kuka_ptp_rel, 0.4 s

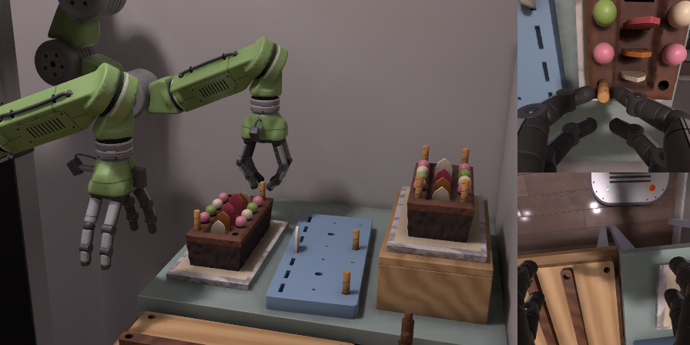R joints -10 -65 94 81 124 143 43, 338 -153 117, 0 0 -100, 0 100 0, 126, tips 18 -74 147, 18 74 147, -18 74 147, -18 -74 147. L joints 3 -28 84 57 61 -149 62, 457 218 117, 0 0 -100, -100 -8 0, 18, tips 18 17 147, 18 -17 146, -18 -14 145, -18 14 145. Torso joints 750. Base. Camera 919 -1035 587, -34 89 -32, 93 36 0

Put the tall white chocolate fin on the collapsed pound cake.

L: PTP_REL {A1 -0.39, A2 0.02, A3 4.52, A4 -3.50, A5 2.21, A6 -2.37, A7 2.70}
L: GRIP(18.3)
L: SET_ring({ring_x 0.0, ring_y 1.3, ring_z 0.8})
